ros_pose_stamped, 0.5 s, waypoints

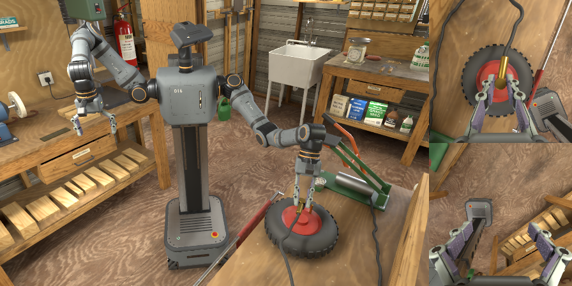R 402 -337 313, 0 0 -100, 0 -100 0, 106. L 671 357 158, 38 -15 -91, -37 -93 0, 22. Camera 1312 -5 814, -84 9 -53, 11 99 -1
right_pose: {position: {x: 0.4022, y: -0.3375, z: 0.3135}, orientation: {x: -1.000, y: 0.000, z: 0.001, w: 0.001}}
right_gripper: {position: 0.1059}
left_pose: {position: {x: 0.6708, y: 0.3573, z: 0.1584}, orientation: {x: 0.960, y: -0.184, z: 0.206, w: 0.038}}
left_gripper: {position: 0.0225}

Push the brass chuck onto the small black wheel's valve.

right_pose: {position: {x: 0.4017, y: -0.3369, z: 0.3138}, orientation: {x: -1.000, y: 0.000, z: 0.000, w: 0.000}}
right_gripper: {position: 0.1060}
left_pose: {position: {x: 0.6387, y: 0.4156, z: 0.1647}, orientation: {x: 0.965, y: -0.161, z: 0.205, w: 0.035}}
left_gripper: {position: 0.0000}
